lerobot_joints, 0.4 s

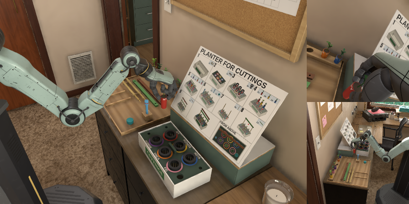R joints 71 27 110 0 -97 0, 303 -577 919, 2 -6 -100, 32 -94 6, 22, tips 20 35 148, 31 76 150, 8 77 150, -14 52 67. Torso joints 546. Base. Camera -651 -656 1604, 79 10 -60, 11 -99 -2
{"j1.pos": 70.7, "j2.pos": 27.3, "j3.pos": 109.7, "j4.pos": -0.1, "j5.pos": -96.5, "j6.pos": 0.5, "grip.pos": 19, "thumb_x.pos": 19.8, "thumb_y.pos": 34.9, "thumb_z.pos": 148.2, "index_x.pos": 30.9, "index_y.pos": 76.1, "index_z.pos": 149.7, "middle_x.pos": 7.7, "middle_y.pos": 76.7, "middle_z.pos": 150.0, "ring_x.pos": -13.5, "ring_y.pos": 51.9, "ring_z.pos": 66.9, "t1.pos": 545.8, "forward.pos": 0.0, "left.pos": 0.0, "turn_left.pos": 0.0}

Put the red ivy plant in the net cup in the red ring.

{"j1.pos": 83.2, "j2.pos": 27.7, "j3.pos": 110.2, "j4.pos": 7.8, "j5.pos": -98.3, "j6.pos": -8.0, "grip.pos": 7, "thumb_x.pos": 20.3, "thumb_y.pos": 43.4, "thumb_z.pos": 146.0, "index_x.pos": 30.5, "index_y.pos": 72.0, "index_z.pos": 148.7, "middle_x.pos": 7.5, "middle_y.pos": 71.6, "middle_z.pos": 147.7, "ring_x.pos": -13.5, "ring_y.pos": 52.3, "ring_z.pos": 66.9, "t1.pos": 545.8, "forward.pos": 0.0, "left.pos": 0.0, "turn_left.pos": 0.0}
